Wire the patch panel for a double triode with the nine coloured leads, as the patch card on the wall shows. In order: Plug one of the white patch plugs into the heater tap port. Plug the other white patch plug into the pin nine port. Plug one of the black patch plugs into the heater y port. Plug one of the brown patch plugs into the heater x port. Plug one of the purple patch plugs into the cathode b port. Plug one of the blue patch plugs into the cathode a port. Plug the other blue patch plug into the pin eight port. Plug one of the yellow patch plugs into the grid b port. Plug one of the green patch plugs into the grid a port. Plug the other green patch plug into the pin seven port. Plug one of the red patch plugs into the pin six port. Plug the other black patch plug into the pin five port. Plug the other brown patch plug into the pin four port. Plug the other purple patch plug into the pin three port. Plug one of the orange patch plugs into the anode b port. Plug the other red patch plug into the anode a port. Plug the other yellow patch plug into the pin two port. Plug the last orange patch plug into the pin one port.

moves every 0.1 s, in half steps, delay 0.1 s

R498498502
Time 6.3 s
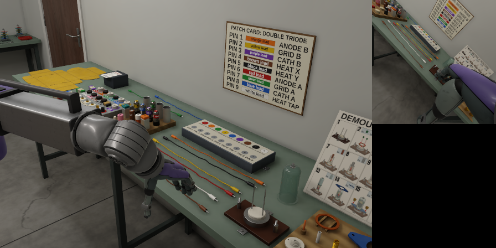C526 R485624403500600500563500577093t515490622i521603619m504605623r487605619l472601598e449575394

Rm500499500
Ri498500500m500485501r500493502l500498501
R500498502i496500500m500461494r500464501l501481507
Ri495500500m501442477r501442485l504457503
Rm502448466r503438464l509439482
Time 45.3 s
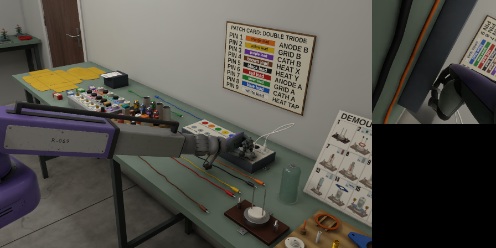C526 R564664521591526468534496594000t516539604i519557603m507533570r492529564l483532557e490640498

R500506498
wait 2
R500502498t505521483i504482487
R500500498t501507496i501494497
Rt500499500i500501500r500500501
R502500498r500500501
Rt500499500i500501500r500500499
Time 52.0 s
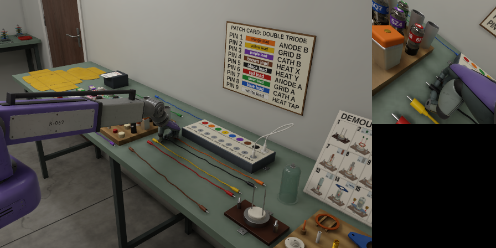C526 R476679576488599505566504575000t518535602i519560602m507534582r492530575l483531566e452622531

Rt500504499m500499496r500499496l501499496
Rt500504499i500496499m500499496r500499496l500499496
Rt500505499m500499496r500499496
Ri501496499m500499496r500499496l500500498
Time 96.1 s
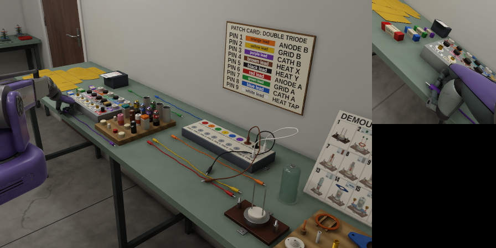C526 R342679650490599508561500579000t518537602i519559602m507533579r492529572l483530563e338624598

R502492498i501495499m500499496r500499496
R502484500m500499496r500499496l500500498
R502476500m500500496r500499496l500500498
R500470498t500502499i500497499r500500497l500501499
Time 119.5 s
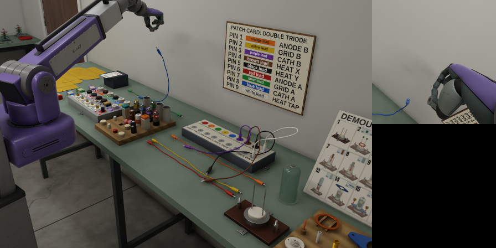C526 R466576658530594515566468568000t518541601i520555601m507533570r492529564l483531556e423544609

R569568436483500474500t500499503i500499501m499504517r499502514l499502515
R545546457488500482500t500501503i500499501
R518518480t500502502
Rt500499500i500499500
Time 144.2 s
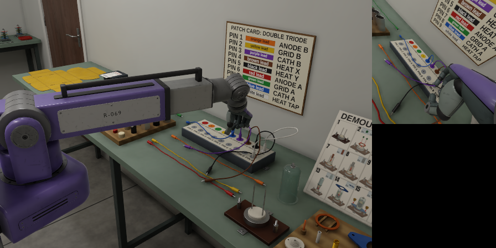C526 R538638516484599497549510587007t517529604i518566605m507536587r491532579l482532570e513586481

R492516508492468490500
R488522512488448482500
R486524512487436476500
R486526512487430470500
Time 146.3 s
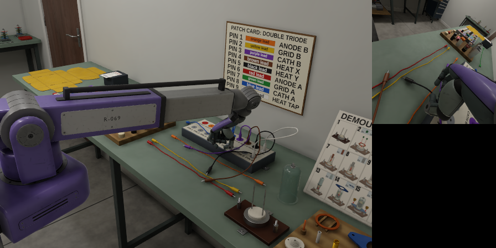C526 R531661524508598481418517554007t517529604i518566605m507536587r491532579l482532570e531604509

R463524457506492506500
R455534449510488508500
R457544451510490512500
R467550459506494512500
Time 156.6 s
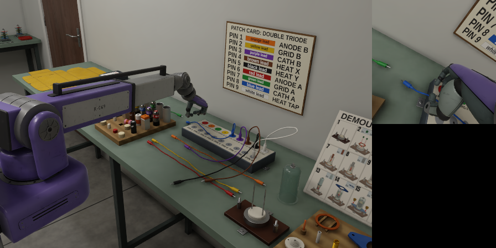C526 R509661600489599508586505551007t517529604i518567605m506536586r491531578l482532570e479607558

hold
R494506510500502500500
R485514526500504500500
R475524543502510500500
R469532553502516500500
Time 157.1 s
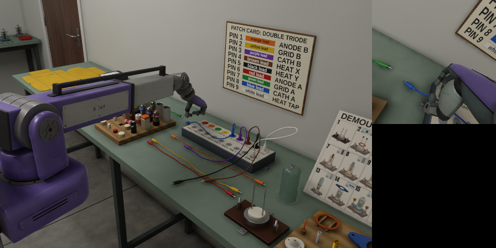C526 R507663603490599508587505550007t517529604i518567605m506536586r491531578l482532570e478608560

R469544551500520500500
R475550541500518500500
R487548524
R496538508500504500500
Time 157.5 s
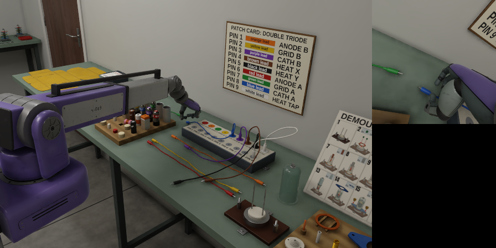C526 R502671613490599509592505539007t517529604i518567605m506536586r491531578l482532570e471616572

R500528498
R500518496
R500508496
hold
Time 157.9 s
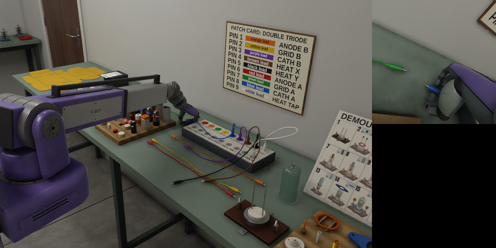C526 R501678615491599509593505537007t517529604i518567605m506536586r491531578l482532570e471622574

Ri500500501
hold
hold
R500504498t500501500i500499500
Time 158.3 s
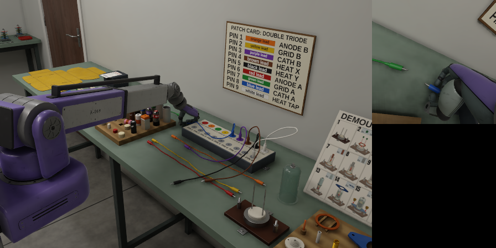C526 R501678614491599509593505537007t517529604i518566605m506536586r491531578l482532570e471622574

R500508498t500503499i500497499m500499498r500499497l501500499
Rt501506498i501495498m500498496r500499496l501499496
Ri500495499m500498496r500499496l502499496
Rt500504499i500496500m500498496r500499496l502499496
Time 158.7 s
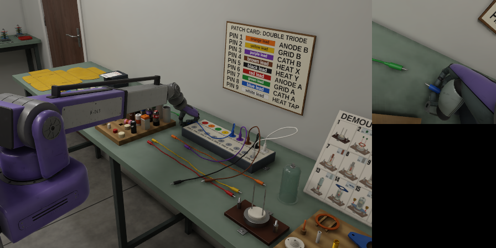C526 R501679614491599509593505537003t518532603i519563603m506535584r491531577l482532568e471623574

Rt500503500m500498496r500499496l502500496
Rt500503500i500498500m500499496r500499496l501499496
Rt500504500i500497500m500499496r500499496l501499496
Rt500504499m500499496r500499496l500500496
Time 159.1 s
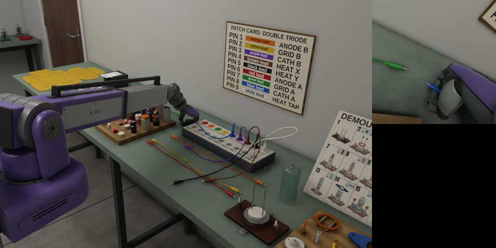C526 R501679614491599509593505537000t518535602i519560602m507533579r492530573l484531563e471623574

Rt500505499i500496500m500499496r500499496
R500500498m500499496r500499496
R500498498i501496499m500500496r500500496l500501498
R498494498t501505498r500500496
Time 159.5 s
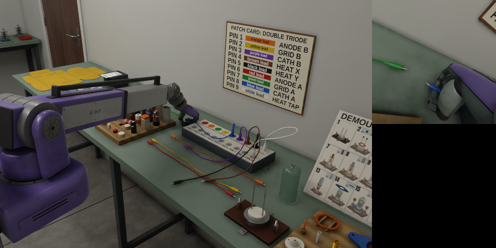C526 R501679614491599509593505537000t518537603i519559603m507532575r492529568l483531559e471623574

R498490498
R500482498m500500497r500500497
R500476496t500503499i500497499m500501499l501500501
R500470496t500502499i500498499m500501502r500501500l501500503
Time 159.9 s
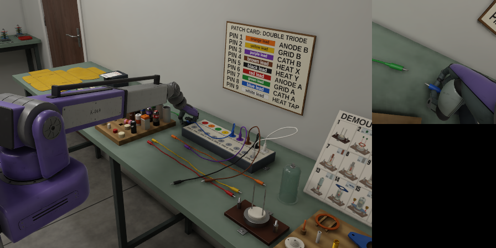C526 R501678615491599509593505537000t518537603i519559604m507532572r492529566l483531557e471621574

R500468498m500501505r500501502l500500505
R502472498m500501505r500501502l500500505
R502480498m500500504r500500502l500500504
hold
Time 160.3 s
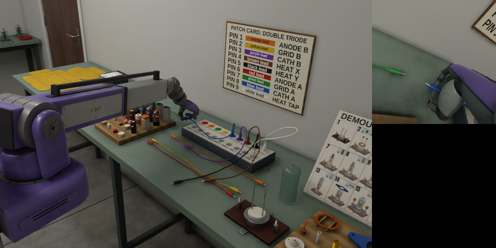C526 R501672615491599509593505537000t518537604i519560604m507533575r492530568l483531560e471617574

hold
hold
R500472480504502498500
R503444460506502496500
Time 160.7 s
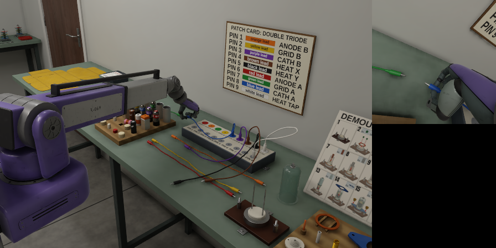C526 R501671615491599509593505537000t518537603i519560604m507533577r492529570l483531561e471616574

R507422436506498492500
R510418422504492486500
R510416412503482476500m500501501l500500502
R512420406499472468500t500503499i500497499m500501500
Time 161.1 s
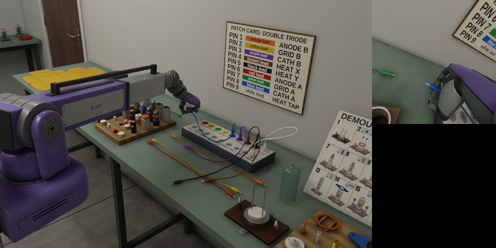C526 R503658604496599513592499539000t518537603i519560604m507533577r492529570l483531561e469606561

R520430402495464458500i500496498m500500499r500500498l501500501
R530440401489462450500t501504498m500499497r500500497l501500499
R544456399481462444500t501505498i501495498m500499496r500500496l501500497
R554470399475462437500t501506497i501495497m500499496r500499496l501500497
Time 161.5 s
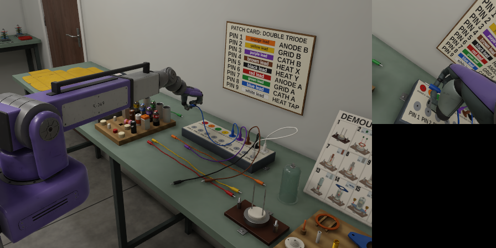C526 R508644585520597512578477559000t517536604i519559604m507533576r492529569l483531562e465599538

R562486401467466435500m500500496r500500496l501500497
R568496404462470431500r500500496
R574506412457476433500m500500498
R578512414455480435500
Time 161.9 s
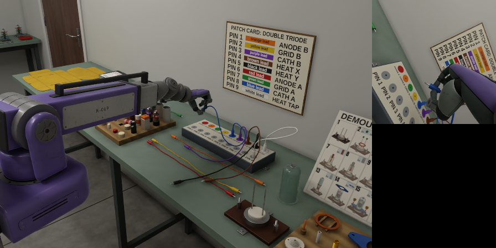C526 R521639565559580502546464581000t518537603i519559603m507533571r493529565l483531558e466603519

R582518416453488439500
R580522416453494445500
R584526416457498449500
R584528418461502453500t500504498i501496498m500500499
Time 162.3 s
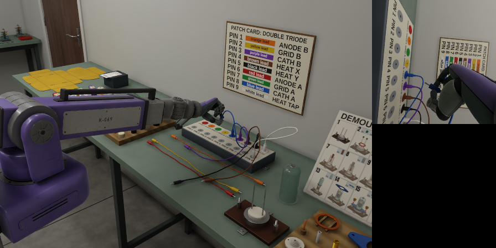C526 R538642548587547489524477594000t518537603i519559604m507532571r493529564l483531557e473615508

R578530424467506463500
R570532434475508473500
R549538453484508486500
R527538473492506496500t500503499i500497499m500500501
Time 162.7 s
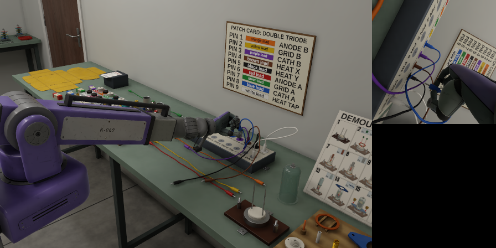C526 R555647532596520479523493597000t517537603i519559604m507532570r493529564l483531557e483627500

R508524490m500500503r499501500l500500503
Rt500502499i500498499m500501505r499501502l500500504
Rt501502499m500501505r499501503l500500505
Rm500501504
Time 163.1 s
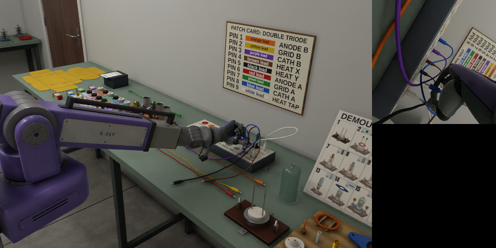C526 R558653529596517476525496597000t517537604i519560604m507533572r492529566l483531559e486632499

Rm500500503r500500501l501500503
R500498498
hold
Rt500503499i501497499
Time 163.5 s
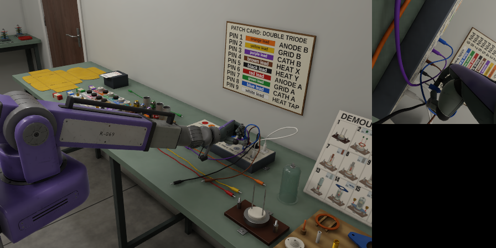C526 R558653529596517476525496597000t518536604i519560604m507533577r492530569l483531562e486632499

Ri501496498
Rm500500499r499500498l501500500
Rt500504498m500500498r499500497l501500499
hold
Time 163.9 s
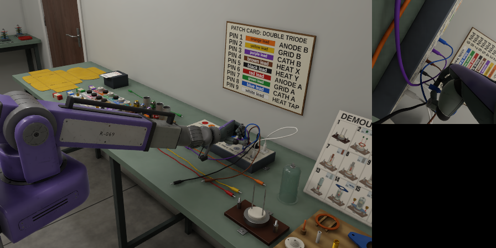C526 R558653529596517476525496597000t517536604i519559604m507533576r492530569l483530562e486632499

hold
hold
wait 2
R498498500
hold
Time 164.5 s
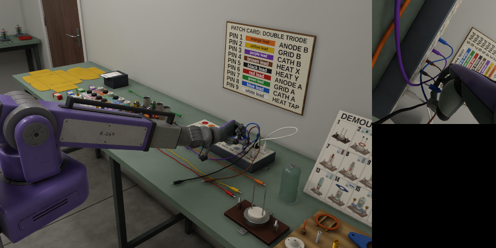C526 R558653529596517476525496597000t517537604i519559604m507533575r492530568l483530560e486632499

hold
hold
R502520498502500512500
R502538498504500520500
R502536500504500516500
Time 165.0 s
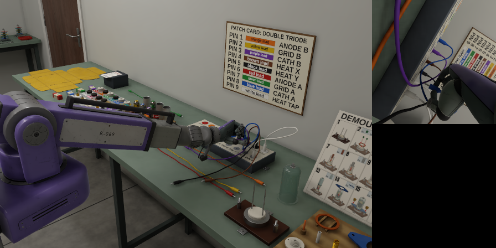C526 R558654529595520476525497597000t517537603i519559604m507533575r492530568l483530560e486632499

R500522500t501504498m500500499r500500498
R500512498
R500508498
R500506498
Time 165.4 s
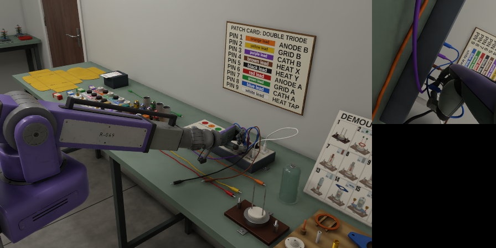C526 R558660529593527476525497597000t517537603i519559604m507533574r492529567l483530560e487634499

hold
R500502498
Rl501501500
Rt501505498i501495497m500500498r500500497l501501499
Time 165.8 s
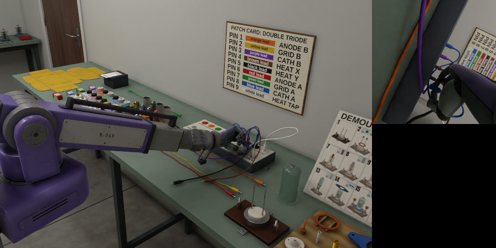C526 R558661529593527476525497597000t517537603i519559604m507533574r492529567l483530560e488635499

Rt501506498m500500497r500500496l501500498
Ri501494497
R500500500t502507497i501493497m500499498
Rt502508496i501492496
